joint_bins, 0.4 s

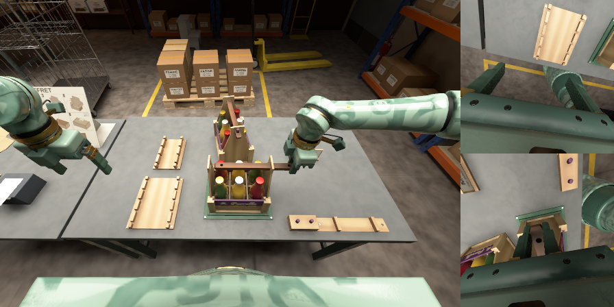R joints 93 42 -112 106 -119 82 -49, 426 -200 219, -1 0 -100, -100 1 1, 19. L joints 102 80 -105 120 120 -102 72, 358 381 310, 0 0 -100, 0 -100 0, 110. Torso joints 461. Base. Head 0 52. Camera 107 0 692, 62 0 -78, 0 -100 0

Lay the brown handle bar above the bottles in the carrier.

127 125 129 127 128 128 130 2 128 128 128 128 128 128 128 255 128 128 128 128 128 128
